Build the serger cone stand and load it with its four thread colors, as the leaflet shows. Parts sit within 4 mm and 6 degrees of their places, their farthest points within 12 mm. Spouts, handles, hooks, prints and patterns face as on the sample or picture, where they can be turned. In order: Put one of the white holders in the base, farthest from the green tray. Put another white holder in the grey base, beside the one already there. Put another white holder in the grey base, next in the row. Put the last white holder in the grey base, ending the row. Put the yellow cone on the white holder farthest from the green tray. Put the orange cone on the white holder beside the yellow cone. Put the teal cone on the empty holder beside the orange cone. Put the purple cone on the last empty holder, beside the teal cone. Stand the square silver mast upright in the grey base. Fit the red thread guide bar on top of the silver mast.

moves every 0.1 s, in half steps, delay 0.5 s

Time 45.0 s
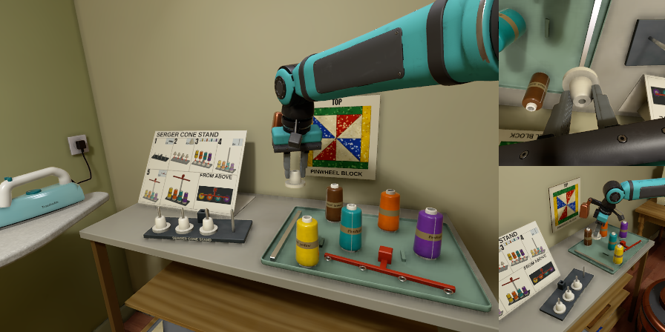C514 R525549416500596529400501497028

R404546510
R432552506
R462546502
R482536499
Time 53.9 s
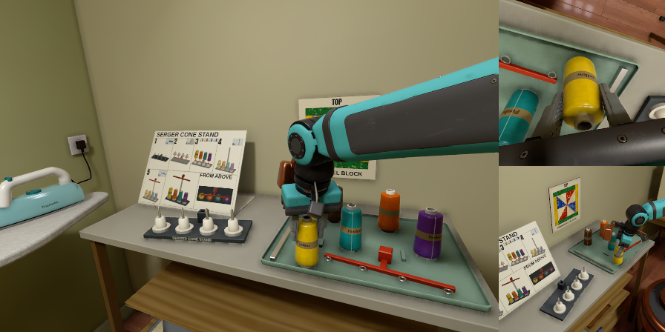C514 R529575385497596526400500491047

R413408542500494500500
R395426549500492500500
R383448554500492500500
R378466557500492500500
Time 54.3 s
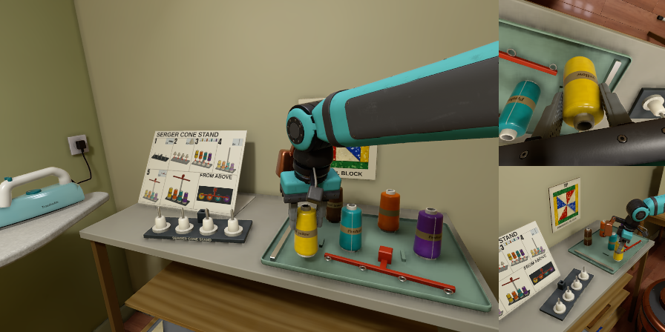C514 R528567385497596526400499491047

R373478558502490501500
R373488560501490502500
R373494560501490502500
R373496560499490502500
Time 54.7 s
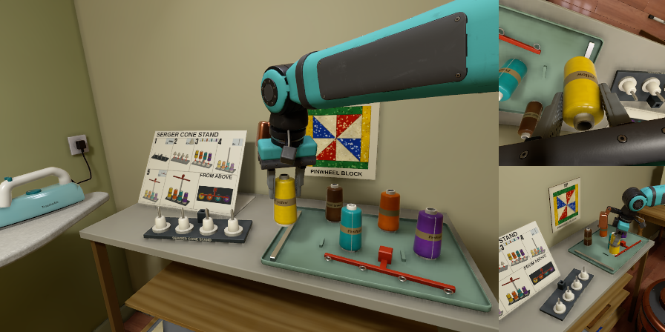C514 R516551392497596526401500488047

R373498558500490500500
R373498558500490500500
R373498558501492502500
R375498560501492502500
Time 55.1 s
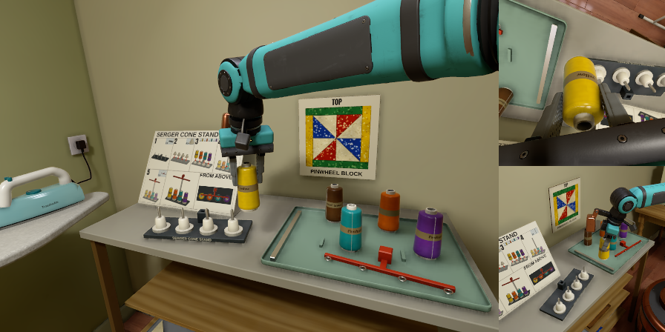C514 R495546401496596526402500483047

R375498560501492502500
R375500560500492500500
R378504557500492500500
R383508552
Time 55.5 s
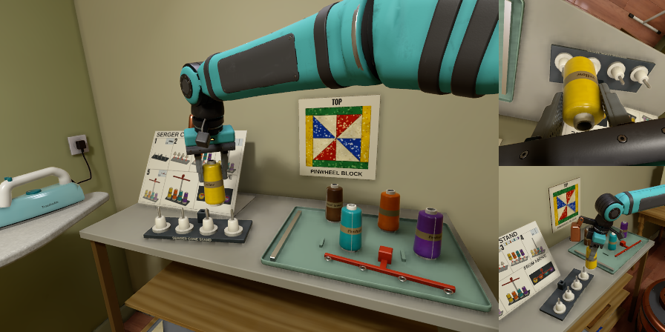C514 R471546413494597525403500476047

R400514546501496502500
R419516537
R447520525
R471520513
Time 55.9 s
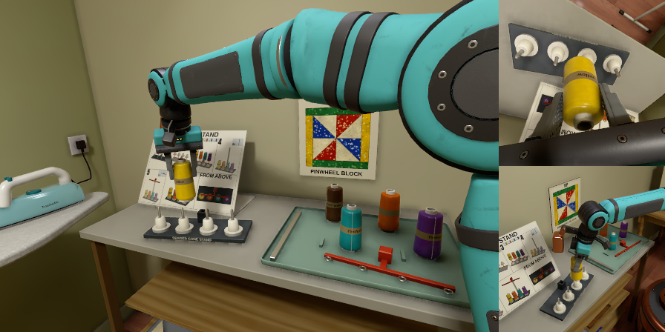C514 R452546422493596525404500473047

R489516503
R498506499
hold
hold
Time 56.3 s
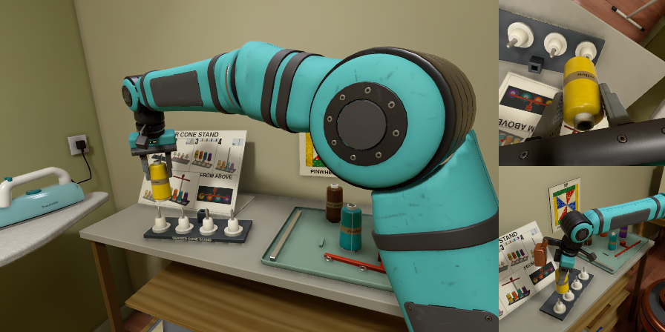C514 R434549431492596525405500470047

hold
hold
hold
hold
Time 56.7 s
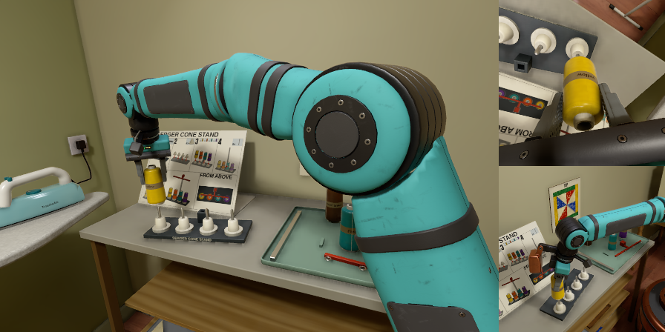C514 R430552433491596525405499470047

R503494497
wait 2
R502510499
R502524499
R503542497
R503548497
R501546496500500500500
R501542498
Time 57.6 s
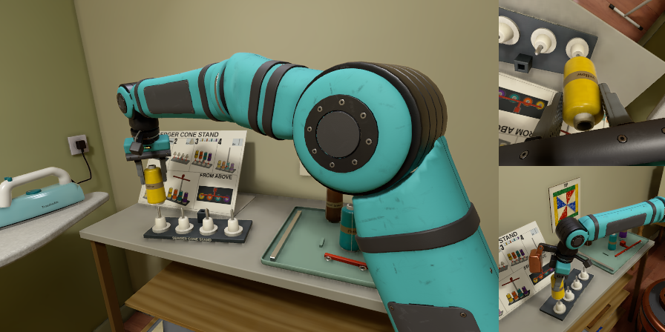C514 R431552432491596525405499470047

R501538498
R502536499
R503532497
R503528497
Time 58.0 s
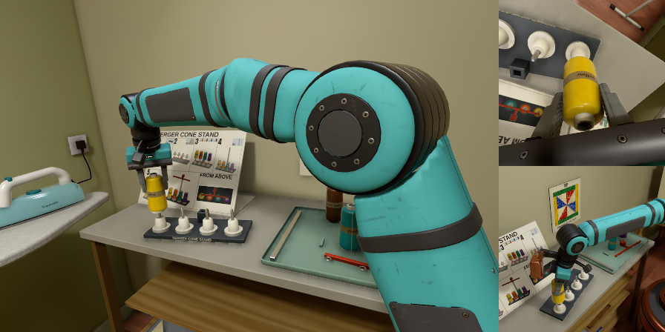C514 R431559432491596525405499470047

R501520498
R501514498
hold
hold
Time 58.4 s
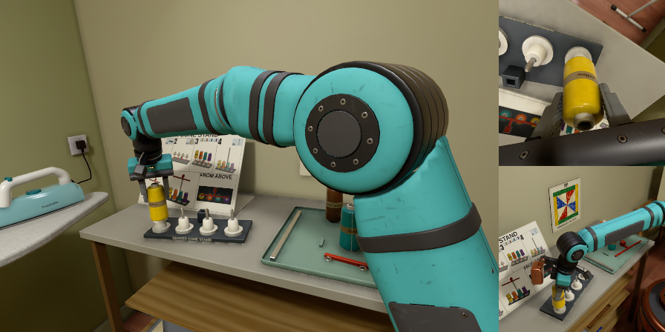C514 R431566433492596525405499470047

hold
R502496499500500500511
hold
hold
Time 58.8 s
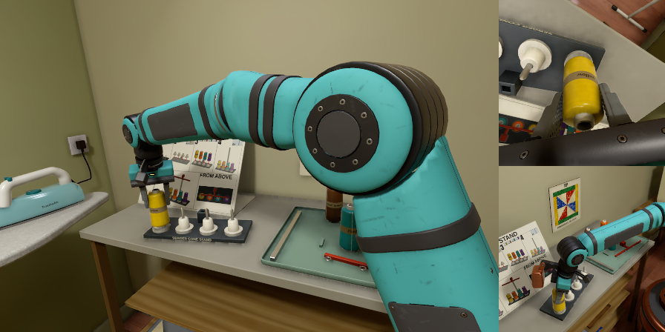C514 R431570432492596525405499470047

hold
R503494497
R501480496
R503462497
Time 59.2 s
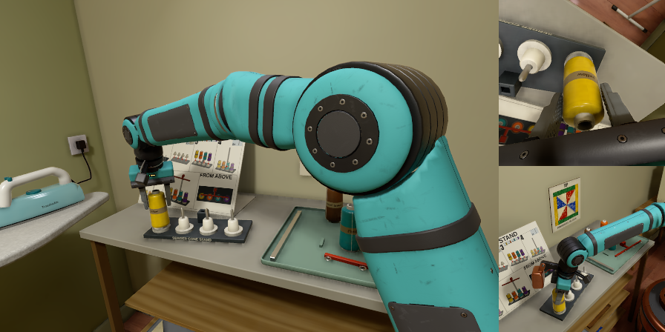C514 R431571432492596525405499470058

R507432498
R520414495
R556412493
R593428487500502500500
R625450485500506500500
R638466483500508500500
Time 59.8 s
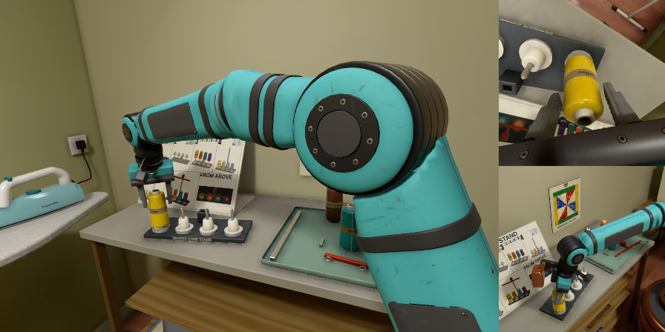C514 R431569432492596525405500470058

R642480482500510500500
R644488483502510501500
R644492483502512499500
R644496483502514499500
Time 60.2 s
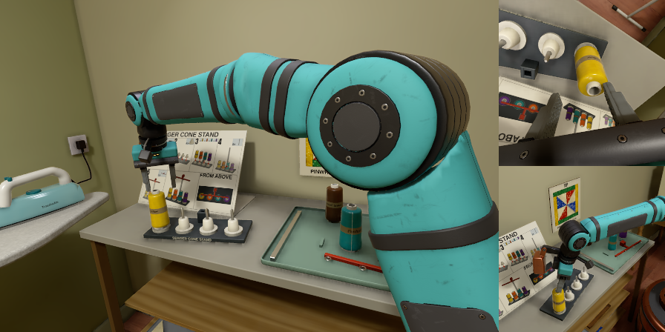C514 R438556432492596525405499470058

R645496481501516498500
R647498481500516500500
R647496481502516501500
R644496483502516499500
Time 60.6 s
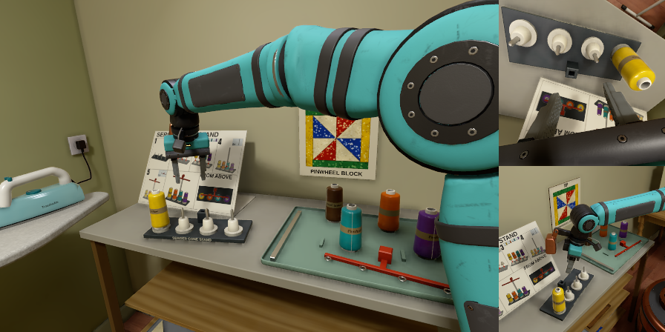C514 R460552429492596525403499475058

R644496483502516499500
R644496483501516498512
R644498483501516498500
R645498481502516499500
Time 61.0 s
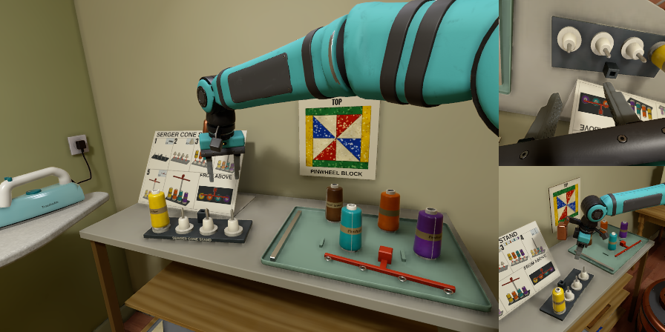C514 R484552426495596527401499483058

R644498483502514499500
R644496483502514499500
R644496483501516498500
R644496483501516498500
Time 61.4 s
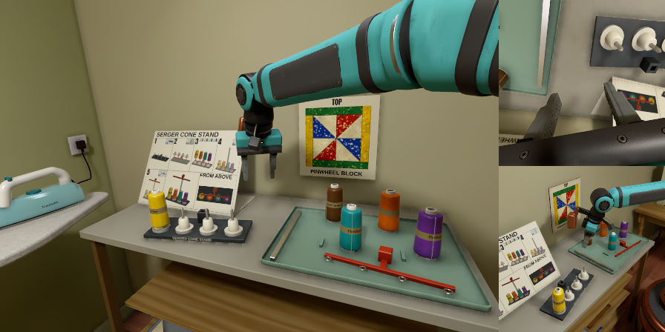C514 R508552424497596528400499492069

R645498481501516498500
R644500483502514499500
R644502483502512499500
R644506485502512499500
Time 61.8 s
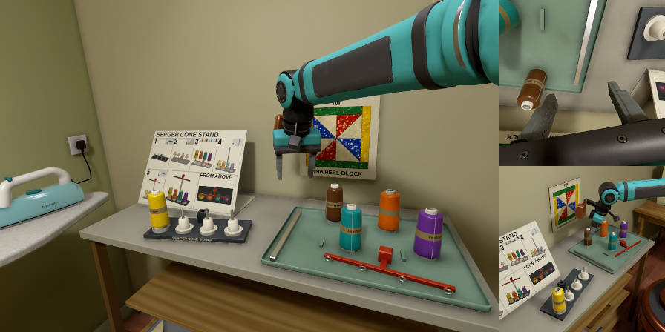C514 R532552421499596529400499501070

R639512485
R632518488501508498500
R613528490
R589534494
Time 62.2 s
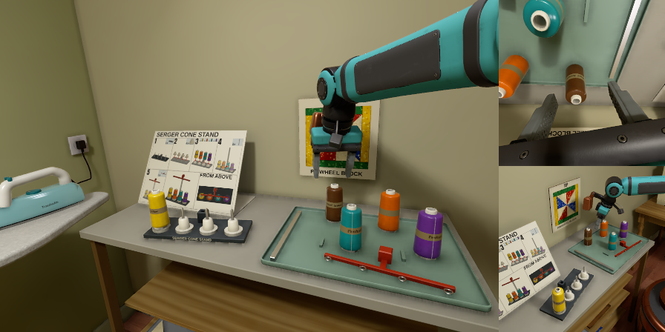C514 R556552418502596529400499510070

R557536497
R531530500
R511520499
hold
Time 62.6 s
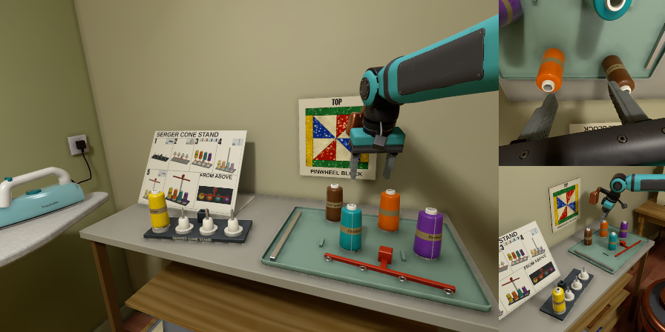C514 R579554416504595530401499515070

R501502498
hold
hold
hold
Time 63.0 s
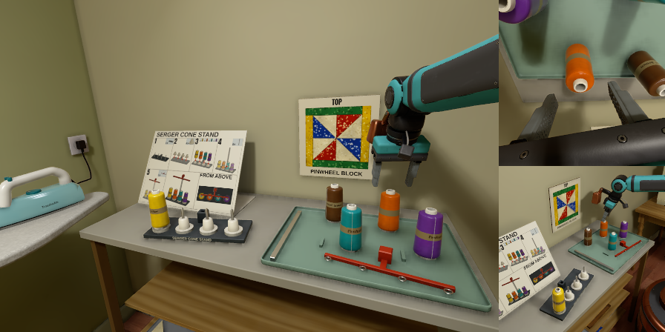C514 R591559415504595530401500516070

hold
R498498499
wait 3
R498510499
R498524501
R499542504
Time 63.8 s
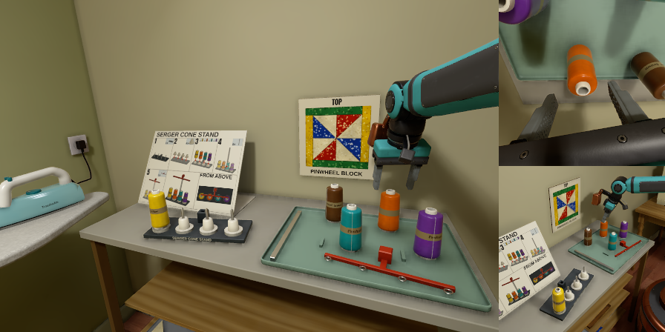C514 R591561415505595530401500516070

R499552504
R501552504
R501548502
R501536502
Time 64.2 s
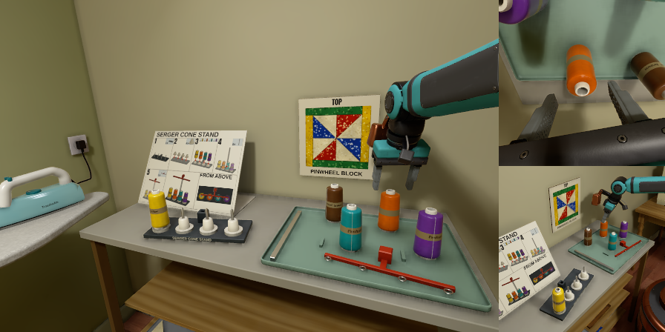C514 R591563416505595530401500516070

R500528500
hold
hold
hold
